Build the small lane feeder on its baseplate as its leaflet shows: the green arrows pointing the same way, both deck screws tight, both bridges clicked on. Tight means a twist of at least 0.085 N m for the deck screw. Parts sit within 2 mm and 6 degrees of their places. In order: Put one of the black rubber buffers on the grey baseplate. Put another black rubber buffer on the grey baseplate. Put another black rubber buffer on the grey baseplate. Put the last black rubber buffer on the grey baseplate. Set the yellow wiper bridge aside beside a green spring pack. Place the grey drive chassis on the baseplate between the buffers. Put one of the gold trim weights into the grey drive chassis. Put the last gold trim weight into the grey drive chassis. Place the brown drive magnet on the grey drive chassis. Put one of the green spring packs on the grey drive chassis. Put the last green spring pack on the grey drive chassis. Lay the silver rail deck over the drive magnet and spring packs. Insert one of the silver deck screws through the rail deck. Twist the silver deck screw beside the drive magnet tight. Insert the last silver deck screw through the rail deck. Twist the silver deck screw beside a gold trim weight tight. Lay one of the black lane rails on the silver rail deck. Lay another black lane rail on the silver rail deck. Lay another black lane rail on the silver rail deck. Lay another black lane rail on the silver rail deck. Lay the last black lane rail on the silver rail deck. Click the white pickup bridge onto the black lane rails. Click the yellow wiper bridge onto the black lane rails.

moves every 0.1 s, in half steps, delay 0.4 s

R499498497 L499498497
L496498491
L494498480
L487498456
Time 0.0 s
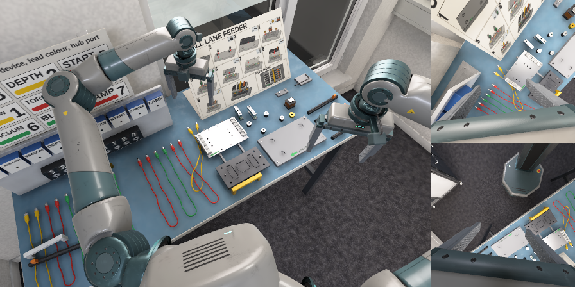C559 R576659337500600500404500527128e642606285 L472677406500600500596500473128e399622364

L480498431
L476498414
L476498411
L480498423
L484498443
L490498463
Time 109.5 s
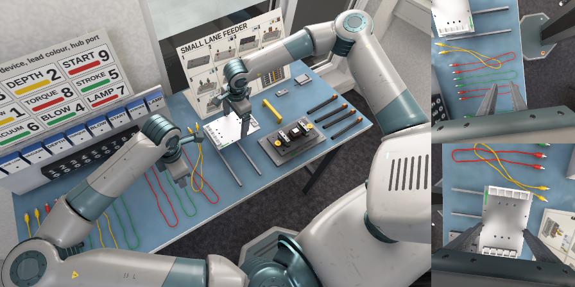C559 R513705397500600501451499587117e595617412 L464688332500600500550500413032e414630264

R642456488
R644456489e643488486
R642460488e643492479
R637470489e638502476
R618500489e616518481
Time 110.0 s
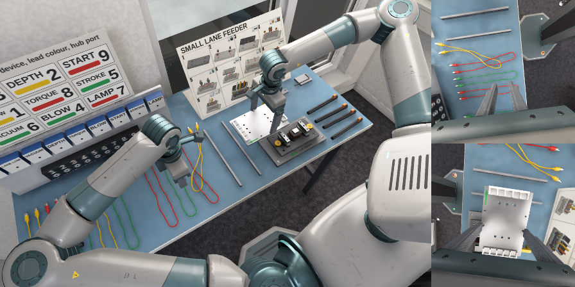C559 R539697396500600501451499587117e621610414 L464688332500600500550500413032e414630264

R591530491e586536491
R561554493e550540499
R534562495e522540507
R514548497e506528509
R505528496e498518506
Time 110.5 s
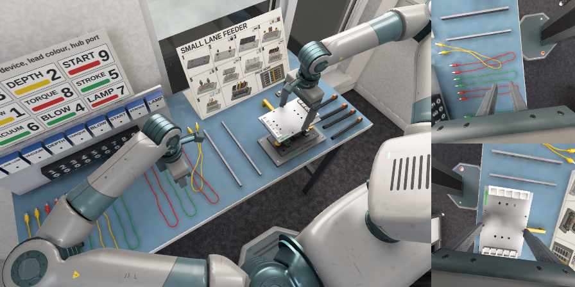C559 R566691394499600500451499587117e648610410 L464688332500600500550500413032e414630264

R502510497e498508503
R502502497e499504502
Re502502501
hold
hold
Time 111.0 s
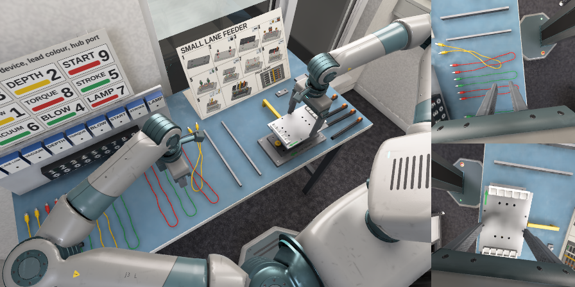C559 R573701394500600500451500587117e654616411 L464688332500600500550500413032e414630264

hold
hold
hold
hold
R499494497
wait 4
R499502497498502503500
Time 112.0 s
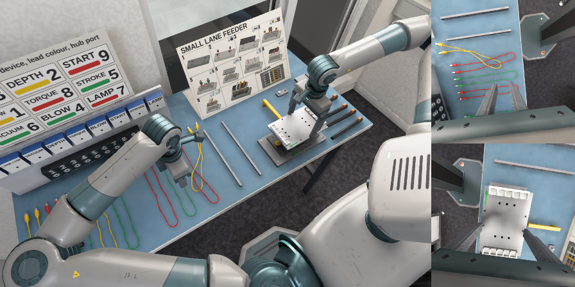C559 R573702393500600500451500587117e654616411 L464688332500600500550500413032e414630264

R499508497497502505500
R499512497
R501514498
R501514498
R501512498
hold
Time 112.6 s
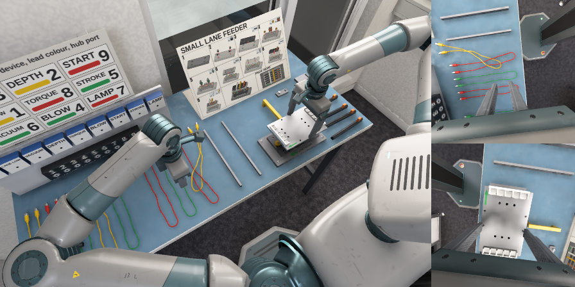C559 R573703393499600499452500588117e655617411 L464688332500600500550500413032e414630264

hold
hold
R501500498500500500510
R501500498500500500509
hold
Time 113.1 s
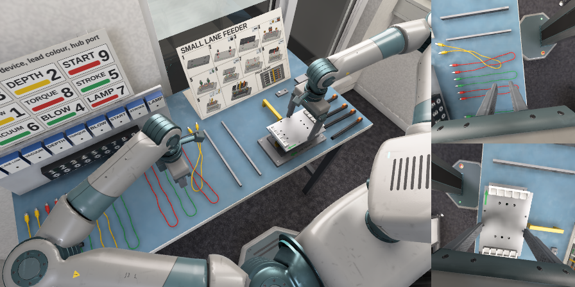C559 R573706393498600499452500588117e655619412 L464688332500600500550500413032e414630264

hold
hold
hold
hold
R502500497
hold
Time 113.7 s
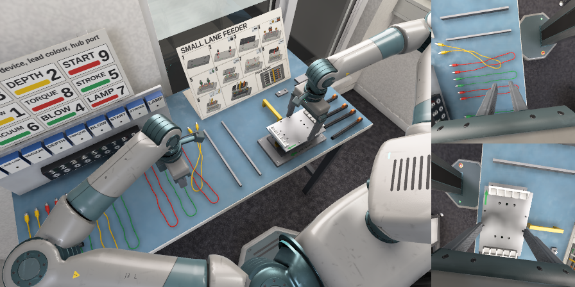C559 R573706393499600499452500588126e654619412 L464688332500600500550500413032e414630264

hold
R502482497
R503460499500498500500
R500428507500494500500e511464486
R500410519500488500460e513458482
R495418537500478500460e509468486
R495442556500468500460e504486493
R492472573500460500460
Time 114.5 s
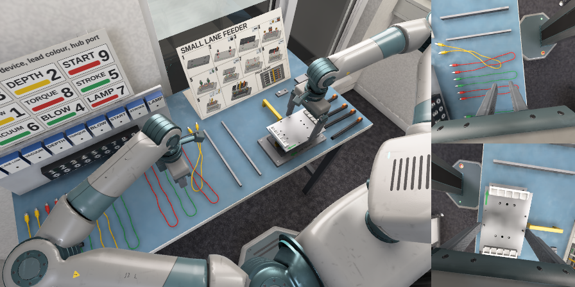C559 R573704393498600499452500588126e655619411 L464688332500600500550500413032e414630264

R491496582500454500460
R491510586502450501469
R491516589503450499500
R491516589503450499500
R491518589503450499500e477522514
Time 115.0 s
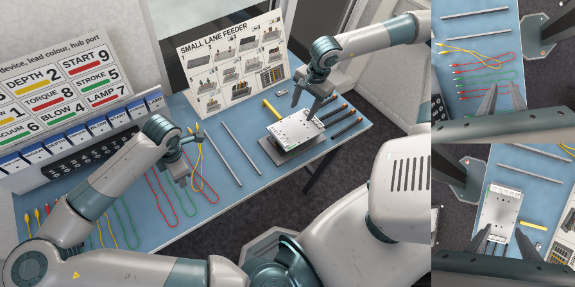C559 R572691401498600499439500579053e657614409 L464688332500600500550500413032e414630264

R491518589503448499500e474522515
R491518589502448501500e473520513
R491518589502448501500e473520513
R491518589502448501500
R490516591503450499500
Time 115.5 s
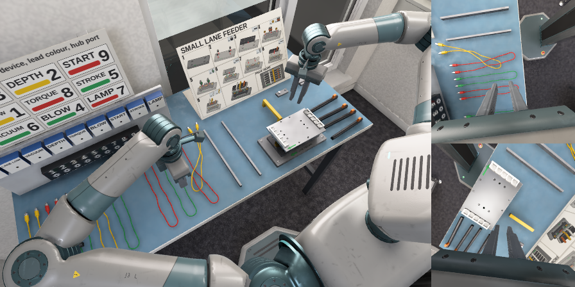C559 R570694418499600498416500555022e655619411 L464688332500600500550500413032e414630264

R491518589503450499500
R491520589503450499500
R491526586503450499500
R492544580503454499500
R492568568502460501500
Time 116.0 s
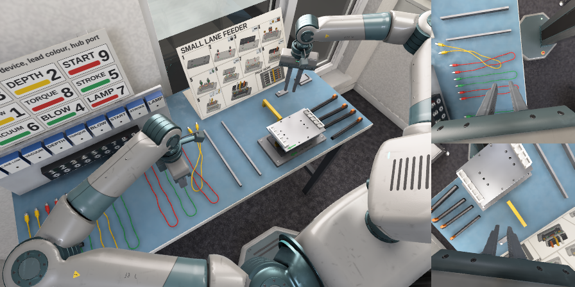C559 R568698436499600498403500523022e650623414 L464688332500600500550500413032e414630264

R495586549502472501500e471544512
R498592529502482501500
R499572513
R502548504
R500524500
